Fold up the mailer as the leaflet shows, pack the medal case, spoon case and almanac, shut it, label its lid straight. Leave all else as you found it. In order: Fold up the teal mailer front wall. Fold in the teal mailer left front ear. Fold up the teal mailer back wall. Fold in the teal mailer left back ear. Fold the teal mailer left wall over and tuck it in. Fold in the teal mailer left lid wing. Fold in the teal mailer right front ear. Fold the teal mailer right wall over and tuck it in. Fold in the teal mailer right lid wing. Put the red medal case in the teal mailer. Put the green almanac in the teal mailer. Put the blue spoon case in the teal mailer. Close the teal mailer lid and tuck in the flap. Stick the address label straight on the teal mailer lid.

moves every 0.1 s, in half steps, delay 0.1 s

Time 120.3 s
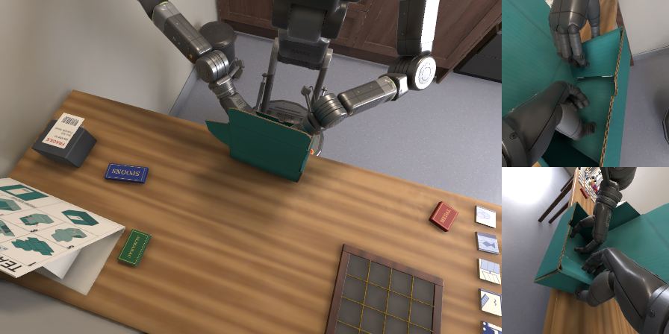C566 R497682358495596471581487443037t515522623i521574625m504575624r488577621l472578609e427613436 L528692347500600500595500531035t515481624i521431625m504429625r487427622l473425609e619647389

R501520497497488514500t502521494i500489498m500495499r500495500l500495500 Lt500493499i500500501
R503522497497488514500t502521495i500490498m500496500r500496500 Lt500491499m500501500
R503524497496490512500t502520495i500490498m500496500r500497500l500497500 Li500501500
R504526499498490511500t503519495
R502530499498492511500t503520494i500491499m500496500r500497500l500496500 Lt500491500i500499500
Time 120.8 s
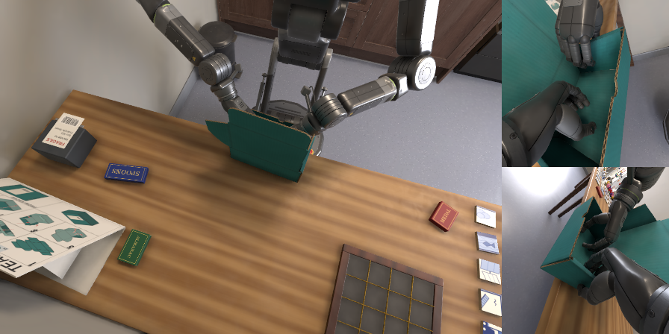C566 R495686358485593467587497452020t515530622i521564623m504567623r488568621l472570609e428613434 L528692347500600499595501531035t515481624i521432625m504430625r487427622l473425609e620647389

R501534497499494509500t503519494i500492498 Lt501493500m500499500
R499534498500496506500t503522492i500489497m500497499
R496532499t504526491i499488497m500497499 Lt500495500
Rt504527490
R494532500t505528489i500487496m500497499
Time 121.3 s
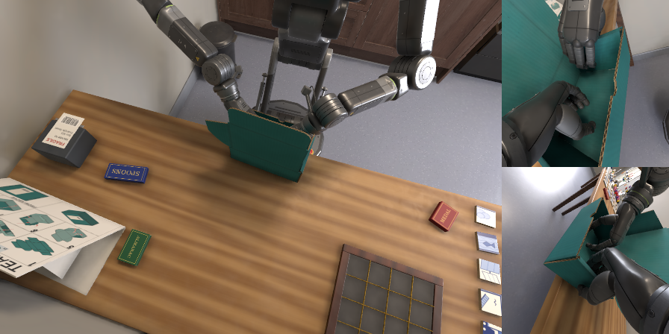C566 R495687358481591463590501456020t514530622i520565623m504565623r488565621l472567609e429613433 L528692348500600499595500531035t515480624i521430625m504429625r487427622l473425609e619647389

R491530499t505528489
R493530498505500502500
hold
hold
hold
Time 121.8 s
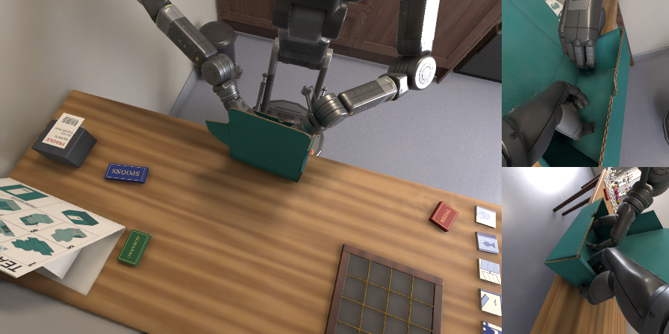C566 R495687358481591463590501457020t514531622i520566623m504565623r488565621l472567609e429613433 L528692348500600500595500531035t515480624i521430625m504429625r487427622l473425609e619647389

hold
Rt504521493i500489498m501497500
Rt503516496i500492499m500499500
Rt503512497i500494499m500500501
Rt502509498i500495500m500501501
Rt502507499i501496500
R496524499t502506499i501496500
Rt502506499
Rt502505499i500496499m500501500
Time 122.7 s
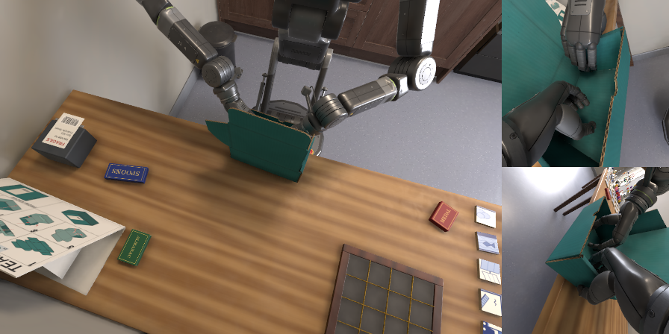C566 R495688358481591463590501457024t513529623i521568625m504567624r488565621l472567609e429614433 L528692347500600500595500531035t515480624i521431625m504429625r487427622l473425609e619647389

hold
R494514500t503514496i500492498m500498499r500499500
R494512500t505525491i500485496m500493498r500497499
R492510501502500499500t505530488i500482495m500492498r500496499
R492508503501498496500t505530488i500481495m501492498
R492508503501498496500i500481495m501492498l500499500
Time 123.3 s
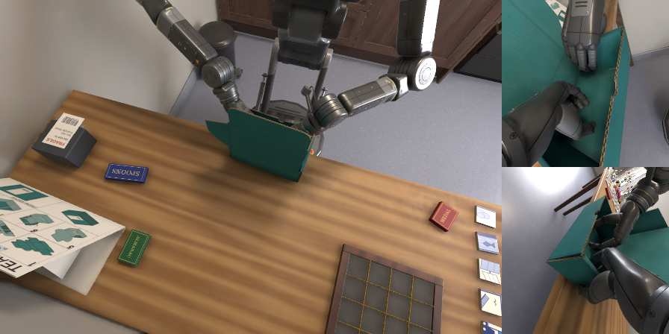C566 R495689358481591463590501457021t514531623i521568624m504567624r488565621l472567609e429613433 L528692347500600500595500531035t515480624i521431625m504429625r487427622l473425609e619647389

R494508502501500497500i499480494m500491497l501498500
Rt504529488i499479494m500490497r500496499l501497500
R500508500
Rt505527488m501492498r500496499l500497500
Rt505527488m500493499l500497500
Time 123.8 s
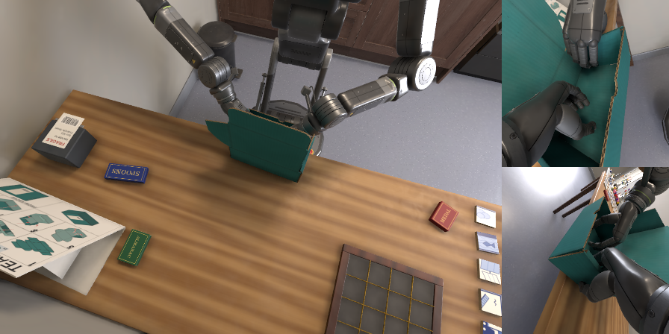C566 R494689359484591463591499458009t514537622i521560624m504562623r488562620l473564609e428613434 L528692347500600500595500531035t515480624i521431625m504429625r487427622l473425609e619647389

Rt505525488i499487495m500494499l500496500
Ri499486495
R508506497500500500500t504523489i500488495
R507506495491500503500t504520492i501490497m500496499r500499500
R507506495482500509500t504517494i500492497m500497499r500500501
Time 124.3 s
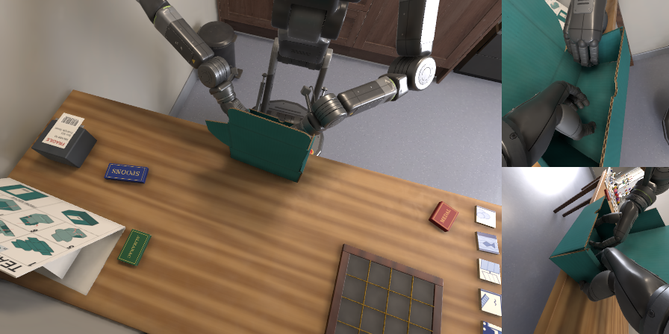C566 R493689359483591462591500458004t514539622i520557624m504559624r487560620l472560609e428613434 L528692347500600500595500531035t515481624i521431625m504429625r487427622l473425609e619647389

R504506494474502511500t503515495i499494498m500498499
R504508492473502514500t503513495
R501512491477502513500t502513495i500495498m500499499r500499500
R500518489480502509500t502512496i500496499
R500526489485502505500t502511496m500499500l500499500
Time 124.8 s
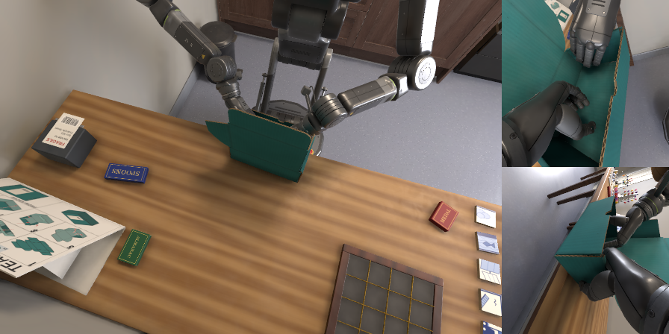C566 R493690358473579445590501457005t514538622i520557624m504559624r487560621l473560609e430623442 L528692347500600500595500531035t515480624i520431625m504429625r487427622l473425609e619647389

R501532491491502503500i500497499r500499500
R499538492495500504500i500496499
R497538492495500504500t503512496i500497499
R495538493r500499500
R495538493
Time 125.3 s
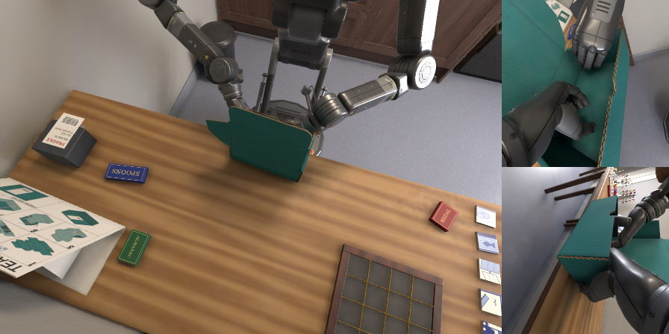C566 R494691358472576442590500456006t513535622i520555623m504558624r487559621l473559609e431627444 L528692348500600499595501531035t514480624i520431625m504429625r487427622l473425609e619647389

hold
Rr500499500
R495536493491500505500
Rm500501500
Rr500499500
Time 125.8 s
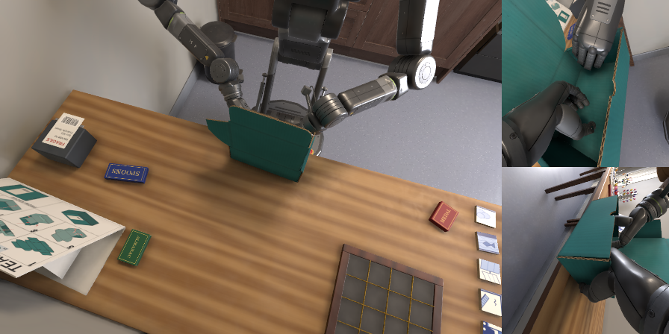C566 R494691358472577442590500456007t512535623i520555623m504558624r487558621l473559609e432627443 L528692348500600499595501531035t514480624i520431625m504429624r487427622l473425609e619647389

hold
R495526493t502507499i500499500
R495508493t500501500i500501500m500499500r500501500
R495498493t500499500m500501500r500502500l500501500
Rt500499499i500502500m500502500r500503500l500502500
R497492499494498500500t499498499i500502500m500503500r500503500l500503500
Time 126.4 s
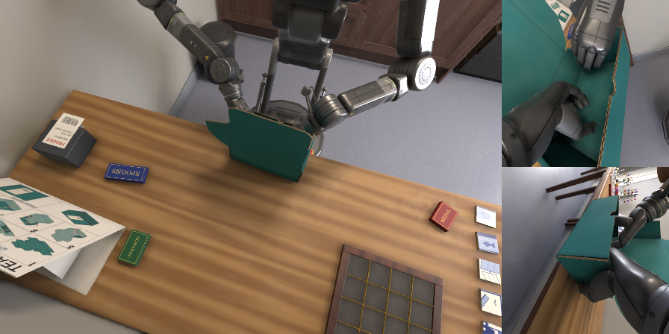C566 R494690357471576442590501456010t513533623i520556623m504559624r487559621l473559609e431627444 L528692347500600500595500531035t516480624i521431625m504429625r487427622l473425609e619647389

R500478506498496494500t499498500i500503500m500503500r500503500l500504500
R503458514502496489500t500496500i500505500m500505500r500505500l500506500
R505442519504498482500t501495501i500507501m500506501r500507500l500508500
R502436518504504475500t502497501i500506502m500504501
R502434518504512469500t502498501i500504501
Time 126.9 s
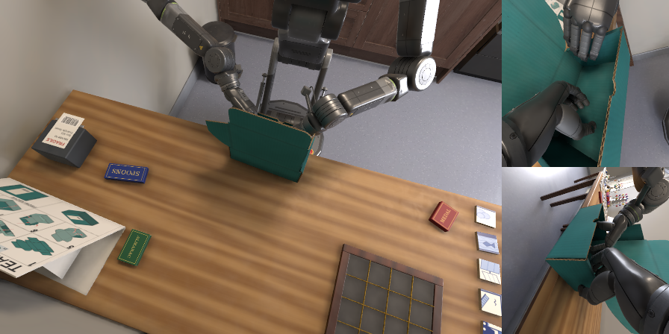C566 R494681361479579442590493458022t513528623i520563624m504566624r487566621l473568609e427622446 L528692347500600500595500531035t515480624i521431625m504429625r487427622l473425609e620647389

R498442513503516467500t502501501i500503501m500501501r500500501l500499500
R486452507503520467500t502506499i500499500m500499500l500499500
R472466500504524471500t501500500i501501500m500501500r500497500l500498500
R462474495505528473500t501504500i500498500m500499500
R457480492507528474500t500499501m500498500r500497500l500498500
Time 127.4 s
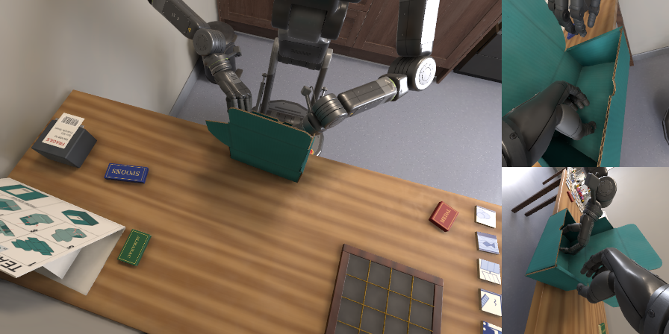C566 R491668364493584447577471443022t515530624i521566625m504567625r487566622l473568609e423618456 L528692347500600500595500531035t515480624i521431625m504429625r487427622l473425609e620647389

R456484491508528476500i500500501m500499500l500498500
R456484491508528476500t500505499i500497500m500498500r500498500l500497500
R454484491506528475500t500501500m500496500
R454482491506528475500t500503499m500499500r500498500l500497500e494488524
R454484491508528476500t500499501i500498500m500499500r500498500
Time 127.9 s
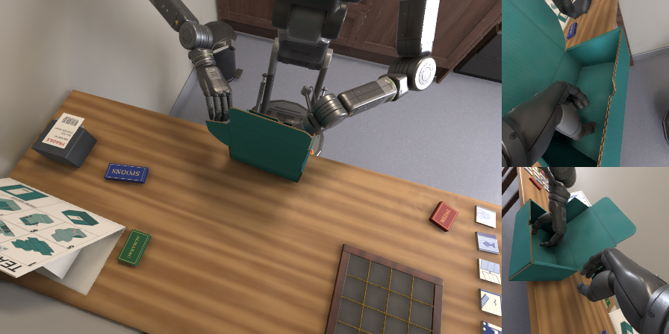C566 R480664363500588453551459424015t515533624i521562625m504563625r487563622l473565609e421617464 L528692347500600500595500531035t515480624i521431625m504429625r487427622l473425609e620647389

R456482491508528476500t500499500i501500500r500497500l500498500
R456484491507528474500t500504499i500498499m500498500r500498500
R460486483500524477500t500501500i500498500r500498500l500497500
R467488467487520483500t500502500i500497500m500496500r500498500
R474488452476518487500t500502501i500497501m500496500r500497500l500497500
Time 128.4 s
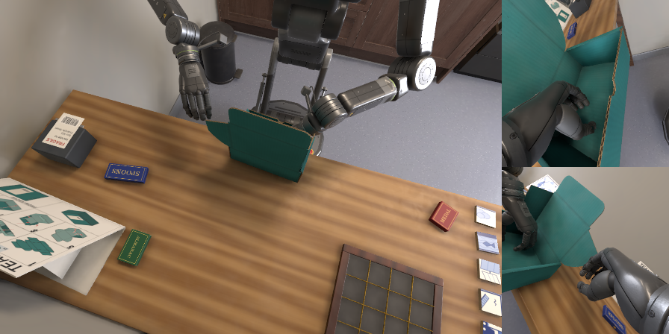C566 R469659361509589455522454414012t515534624i521560625m504562625r487559622l473561609e420614470 L528692347500600500595500531035t515480624i520431625m504429625r487427622l473425609e620647389

R479490442469514490500i500496500m500496500r500497500l500498500
R487494441468512495500t500503500i500495500m500495500r500495500l500495500
R497496446471510496500t500504500i500495500m500495500r500495500l500495500
R513498459478508497500t500504500i500495500m500495500r500495500l500495500
R532500476t499504500m500496500
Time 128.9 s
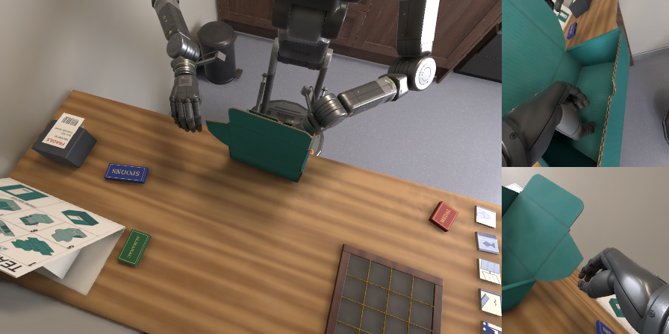C566 R465656347509573433509432427000t516538624i521553626m504554625r487553622l472555609e431633470 L528692347500600500595500531035t515480624i521431625m504429625r487427622l473425609e620647389

R540502498496504499500m500499500
R537502519500506500500t500505498i500496498m500499499
R536506536500510500500t501512496i499493498m500497499
R540510545501518502500
R546514545501524502500t501503499i500497499m500499500e581560547
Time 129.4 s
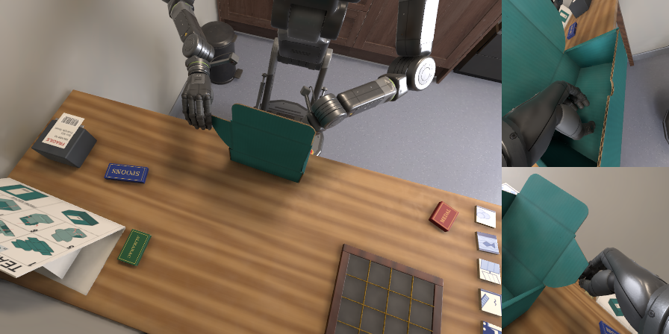C566 R473656351505571429504429429000t514542624i521551626m504551625r487551622l472553609e441643473 L528692347500600499595500531033t514479624i520432624m504429625r487427622l473425609e619647389

R554520538501528502500t501503499e602564539 Lt501497500i501498500
R558520526501524502500e606558527
R561520510503516501500i500499500 Lt501499501i500499501m500499501
R558516489502502499500 Lt501498501
R553510470500488500500t501505499 Lt501497500
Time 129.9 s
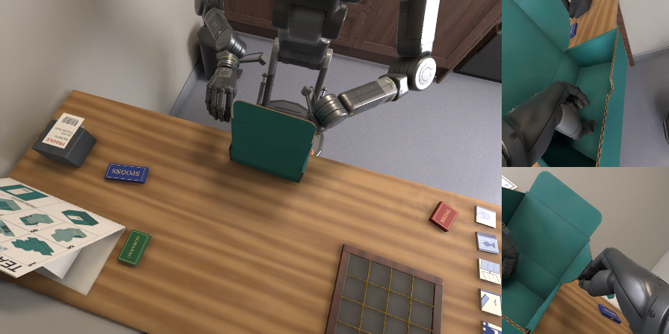C566 R486661358491571430491430429000t514540624i521549625m504550625r487551622l472553609e464658482 L528692347499600499595501531032t514477624i521430625m504429625r487427622l473425609e620647389

R542504453498482501500i500499499 Lt501498500
R534500443498480501500 Lt501499500
R529500438496484499500t501504498 Lt501499501i500498500
R520504437491492499500t501504498i501502500 Lt501500501
R516506445489498500500
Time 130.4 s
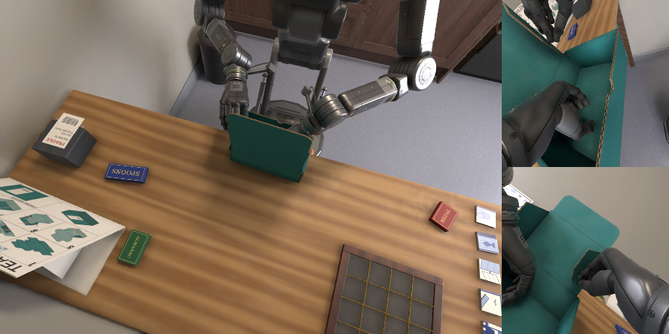C566 R496661346500569427501427431000t514539624i521548625m504550625r487551622l472553609e465659470 L528692347499600499595501531033t514478624i521431625m504429625r487427622l473425609e620647389

R509508456491500499500t501505498i500502500m500499500
R504506471i500502500
R501504485498500501500
Lm500499500
hold
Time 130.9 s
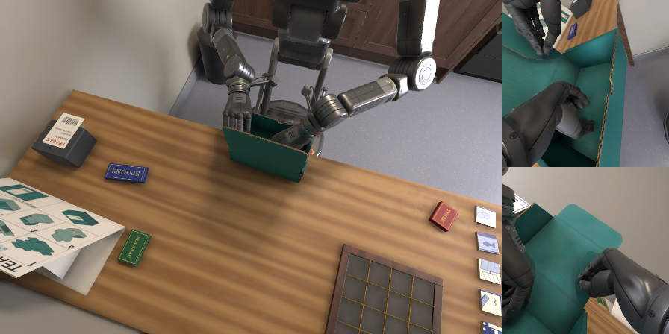C566 R498662339501564424501424436000t514539624i521548625m504548624r488550621l472553609e472661464 L528692347499600499595501531033t514477624i521430625m504429625r487427622l473425609e620647389

hold
R506502511t501504499i501503500m500502501r500502500l500501500
R514502527t501502500i501505501m500504501r500503500l500502500
R522500547502496499500t501494500i501512502m500508501r500508500l500506500
R521496558506494500500t500498500i501506501m500505501r500503500l500504500e473490544
R507492561513486502500t500494500i500507499m500508500r500507500l500506500
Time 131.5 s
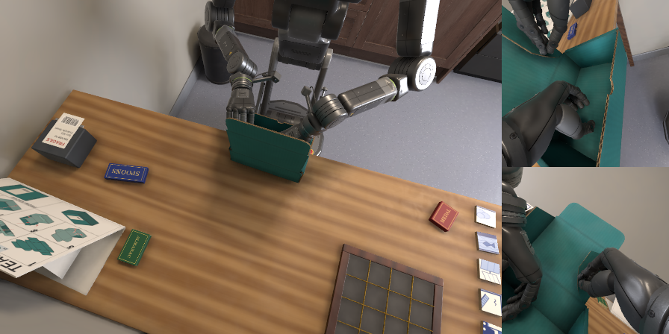C566 R501662344501565424501424435000t514538624i522550626m504552625r488554621l472555609e473662469 L528692347499600500595501531033t515477624i521430625m504428625r487427622l473425609e620647389

R492486560520480503500t500499500i500508500m500502500r500502500l500502500 L504526505
R480484556525474504500t501494500i500510499m500508500r500507500l500507500 L500512506t501501500i500498500m500499500r500499500l500499500
R474484552527472503500t501498500i500506500m500504500r500502500l500503500 L494496507501498502500t501503500i500497500m500498500r500498500l500498500
R457484550527474503500t501494500i500507500m500507500r500506500l500507500 L488484507498492505500t501505501i501496501m500497501r500497500l500497500
R440484545525476506500t500498500i500503500m500502500r500503500l500503500 L484476502495482508500r500498500
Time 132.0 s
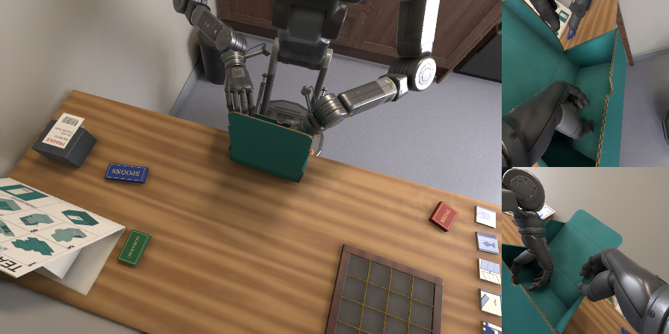C566 R500659360512577437516436425015t515532624i522561625m504562625r487562621l473563609e446647473 L528692348500600500595500531035t515478624i521428625m504427625r487426622l473424609e620647389

R423484539524478508500t500493500i499507500m500507500r500508500l500507500 L483482500495472508500i500498500m500499500
R411486530522480507500t500498500i499502500m500502500r500503500l500503500 L482492498493468509500
R411488524519484506500t500493500i500506500m500507500r500507500l500507500 L482500498491466510500
R423490517517486506500t500498500i500502500m500502500r500502500l500502500 L483500495491464510500
R445492514512490504500t500493500i500507500m500507500r500507500l500507500 L485500495493464509500
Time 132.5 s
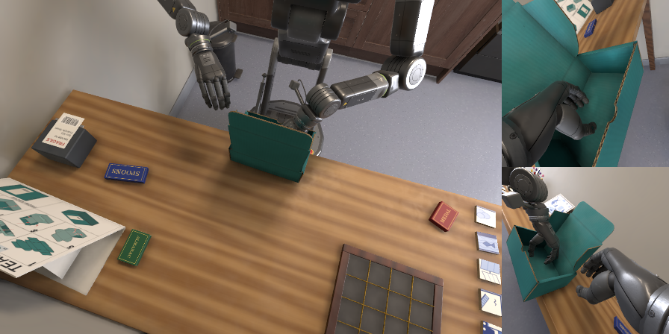C566 R480657371517589457534453418028t515526624i521568625m504568625r487569621l472571610e420613475 L522689347493600494585509552042t515482625i521425625m504425625r487424622l473422609e617652396

R467494508507496502500t500489500i500510500m500510500r500510500l500510500 L485500495493464509500
R487496505504498501500 L486500497491464510500
L484498497491466510500e467520538
L483500495491466510500e471512526
L484500491493470509500
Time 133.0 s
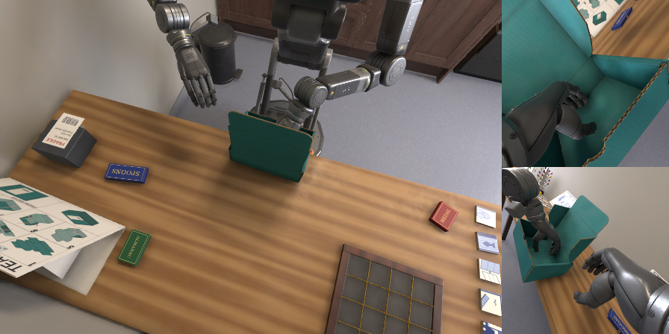C566 R471655373517591463539459417051t515514624i521580625m504580625r487581622l472582610e416600475 L518689346488598484563520575042t515482625i521425625m504425625r487424622l473422609e608659407

L483500476496478506500
L481500460497488503500
L481500447498494501500
L482498445
L483498447
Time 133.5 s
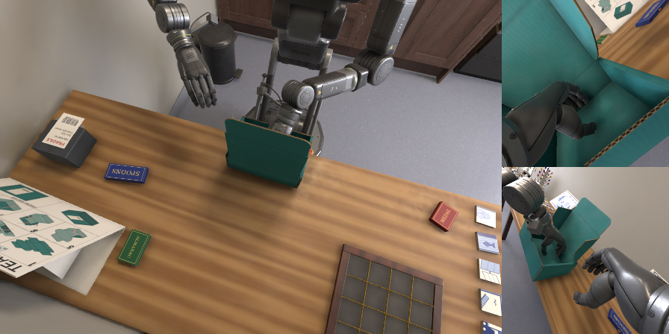C566 R471656373517591463539460417052t515513624i521580625m504580625r487581621l473583610e416601475 L513689338487597478548526584042t515482625i521425625m504425625r487424622l473422609e600659407

L484498450
L489498464
L494498479
L499498492
hold
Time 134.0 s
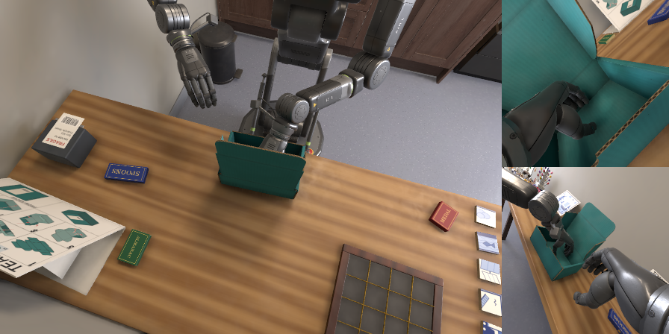C566 R471656373517592464539460417052t515513624i521580625m504580625r487581621l473583610e416601475 L509689327487597478548525584042t515482625i521425625m504425625r487424622l473422609e594655400

hold
hold
hold
R503498501 L503498501
R506496504 L506496504
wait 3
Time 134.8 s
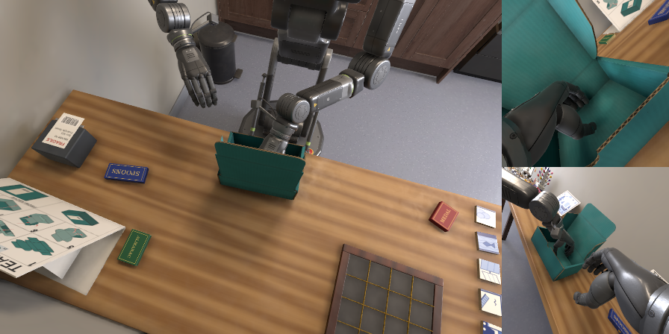C566 R472655373517592463539460417052t515513624i521580625m504580625r487581621l473583610e416601476 L509689327487597478548526584042t515482625i521425625m504425625r487424622l473422609e594655400

R494500496503504501500i500501500m500501500r500501500l500501500 L516486509t500501500i500499500m500498500r500499500l500499500
R486500492503506501500t500498500i500503500m500503500r500502500l500503500 L530470519t500502500i500498500m500497500r500497500l500498500e536504500
R478502487505510502500r500502500 L542448527502500499500t500504500i500496500m500496500r500496500l500496500e555494482
R470504483505514502500t500498500i500502500r500502500 L543430531506500498500t500502500i500498500m500498500r500498500l500498500e555486469
R462504478508518504500t500497500i500503500m500502500r500503500l500502500 L541414532509500495500t500504500i500496500m500496500r500496500l500496500e542480463
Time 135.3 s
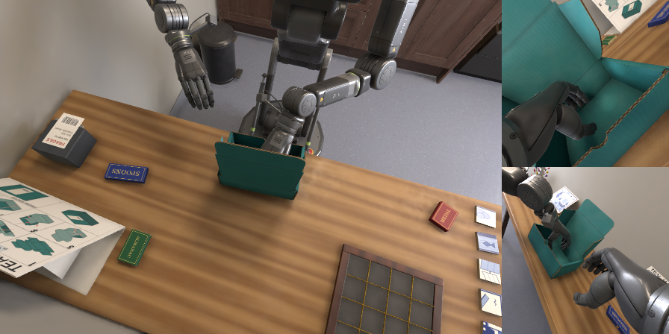C566 R469656372515592465536462415056t515512624i521582625m504583625r487582621l472585610e416601475 L514683331487597478548525584046t515484625i521423625m504422625r487422622l473420609e601655400

R455508476508518505500m500502500 L536412536511502494500t500502500i500498500m500498500r500498500l500498500e525482470
R449506472508520505500t500496500i500504500m500504500r500504500l500503499 L538430552508506493500t500505500i500495500m500495500r500495500l500497500e527490488
R449508472508522505500t500498500i500502500m500502500r500502500 L546460568506510493500t500502500i500498500m500498500r500498500
R451506471508522505500t500496500i500504500m500504500r500504500 L568490564502512495500t500506500i500495500m500495500r500495500l500497501
R454506472508520505500t500498500i500502500m500502500r500502500l500502500 L590506544501512496500t500502500i500498500m500498500r500498500l500497500
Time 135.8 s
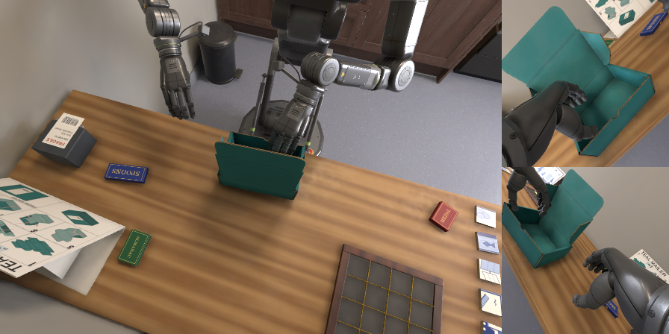C566 R456658365506595470521469407064t515508624i521587626m504586625r487587621l472589609e417603472 L524666343491598484552518583056t515489625i521417625m504417625r487417622l473415609e611653395

R452506473508520505500t500495500i500504500m500505500r500505500l500505499 L605510513501512497500t500506500i500495500m500495500r500495500l500495499
R451506471510522505500t500498500i500502500m500502500r500502500l500502499 L608510488501512497500t500503500i500497500m500498500r500497500l500498499
R449508470510522505500t500495500i500505500m500505500r500505500l500504499 L607510472503510497500t500506500i500494500m500494500r500494500l499493498
R450508469508522505500t500498500i500502500m500502500r500502500l500502499 L603510462503510497500t500503500i500497500m500497500r500497500l499496499
R449508472508522505500t500494500i500505500m500505500r500505500l499506498 L601510455503510497500t500505500i500495500m500494500r500495500l499493497
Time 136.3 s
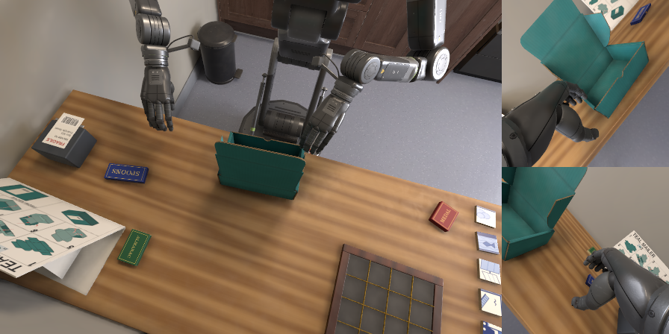C566 R443661358497598478504478403074t515503624i521591626m504591625r487592622l473591608e418607466 L550668346493599486561516578068t515495625i521411625m504412625r487411622l473412609e637648401

R449506472508520505500t500497500i500502500m500502500r500502500l499504498 L602510452505510496500i500497500m500497500
R449506472508520505500t500495500i500505500m500505500r500505500l499506497e506506464 L600510448505510496500t500505500i500495500m500495500r500495500l500494498
R449508472508522505500t501498500i500502500m500503500r500503500l500504498 L596512443504510499500i500497500
R449508472508522505500t501495500i500505500m500505500r500505500l500506497 L593514440504510499500t500505500i500495500m500495500r500495500l500494497
R451508471510520505500t500498500i500502500m500503500r500502500 L591516439505512496500i500497500
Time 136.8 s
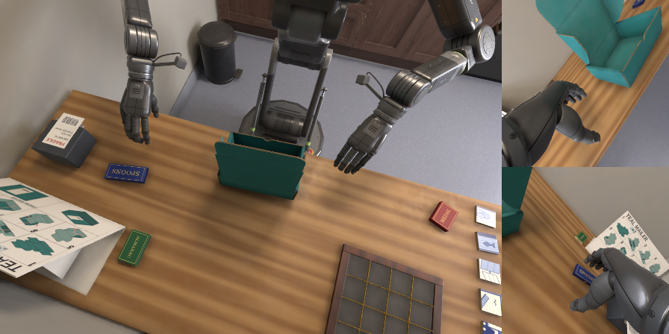C566 R429663351490599487486486402087t515496624i521598626m504597625r487598622l473595607e419610457 L575671333494599490569511572082t515502625i521404625m504404625r487404622l472404606e658633401

R449506472508520505500t500496499i500504499m500505500r500504500l499506497 L587516436505512496500t500504500i500496500m500495500r500496500l500497498
R450508474508520505500t500498500i500502500m500503500 L585516437507512495500t501503500i500497500r500497500l500498499
R452506475508520505500t500496499i500504499m501504500r500504500l499506497 L587516436507512495500t501504499i500496500m500496500r500496500l499497499
R460506478508518504500t500499500i500501500m501501500r500501500l499504498 L585516437507514495500m500497500r500496500l500497499
R469504484505514502500t500497499i500502499m500503500r500503500l499505498 L581514443505514496500t500503499i500497499m500496500r500496500l500498499
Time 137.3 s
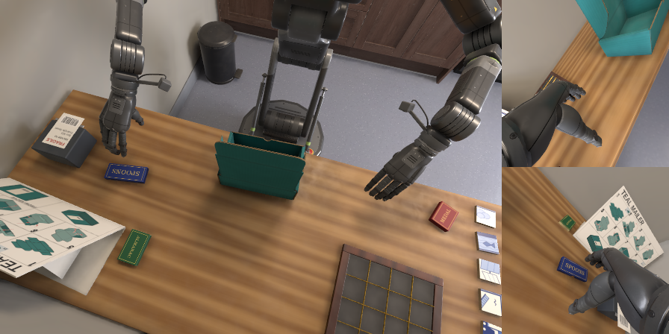C566 R416666344485599498469493405096t515491624i522603625m504603625r487604622l473600605e423612447 L599676316497600496576505565095t515508624i521398625m504398625r487398622l472398604e662624397

R474502488503510503500t500499500i499500500m500501500r500501500l500502499 L573508454505514496500m500498500r501498500
R483500494501506504500t500498499i500502499m500502500r500502500l500502499 L554502474503510497500t500502499m500498499r501498500l500499499
R489500498501504502500t500499500i500503499 L534498488501506497500i500499500m500499500r500499500
L516498498
R498498501
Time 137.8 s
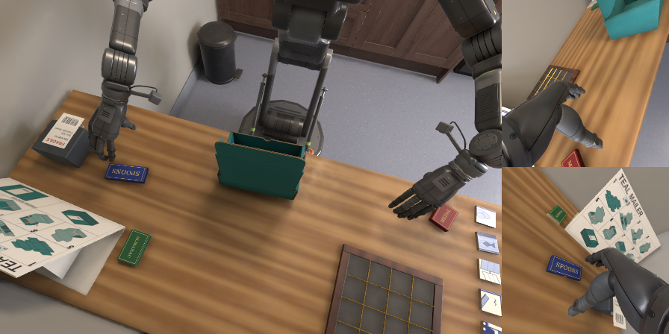C566 R409667341483599503461496408096t515488623i521603625m504606625r487607622l472604602e425613441 L615678306499600500582500557096t515512623i521394624m504394625r488393622l473398604e658623391

L501498502
hold
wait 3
R499496503
L499498503
R499498503
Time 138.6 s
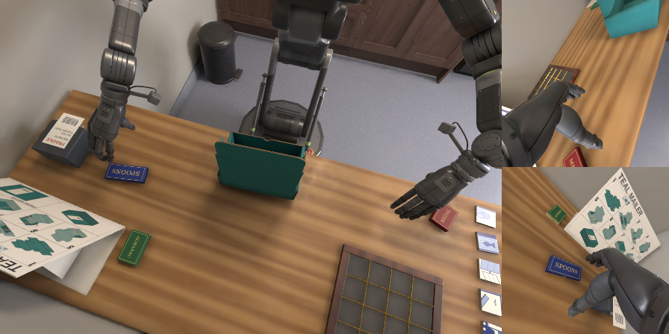C566 R409667341483599503461496408096t515488623i521605624m504606625r487607622l472604602e425613441 L616678305500600500582500557096t515512623i521394624m503394625r487393622l473399604e658623391

hold
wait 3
B503499503
B512498515
B526496532
R498502494 B539494547
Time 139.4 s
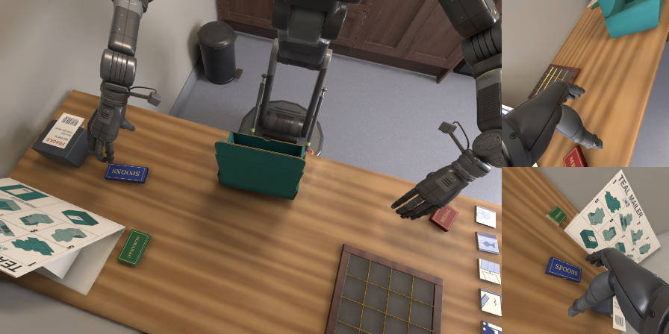C566 R410666338483599502462495408096t515488623i521605624m504606625r487607622l472604602e425613437 L617678306500600500581500558096t515512623i521394624m503394625r487393622l473399604e658623391

B547493555
B548494556
B544494552
B535495542
B522497527
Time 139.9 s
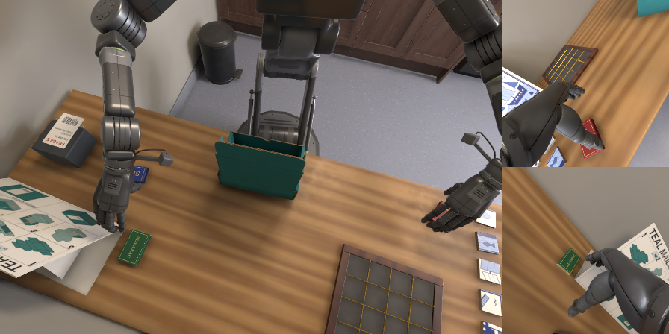C566 R426668289483599500480496402096t515488623i521605624m504606625r487607622l472604602e422613392 L635678297500600501569500573096t515512623i521394624m503394625r487393622l473399604e660623391

hold
hold
hold
R500500500500500500500
hold
